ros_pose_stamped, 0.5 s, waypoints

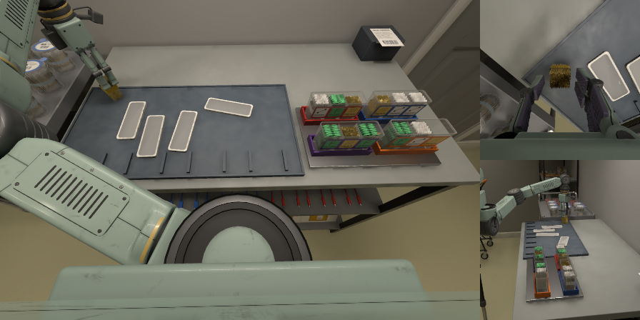R 714 391 83, 0 0 -100, -64 -77 0, 55. Base. Head -1 60. Camera 223 -1 433, 50 -1 -87, -2 -100 0
pose: {position: {x: 0.7135, y: 0.3913, z: 0.0833}, orientation: {x: -0.940, y: 0.342, z: 0.003, w: 0.001}}
gripper: {position: 0.0553}
base: {forward: 0.0000, left: 0.0000, turn_left: 0.000}
head: {pan: -0.019, tilt: 1.046}

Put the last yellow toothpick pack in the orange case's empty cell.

pose: {position: {x: 0.7134, y: 0.3903, z: 0.0819}, orientation: {x: -0.938, y: 0.346, z: 0.002, w: 0.001}}
gripper: {position: 0.0363}
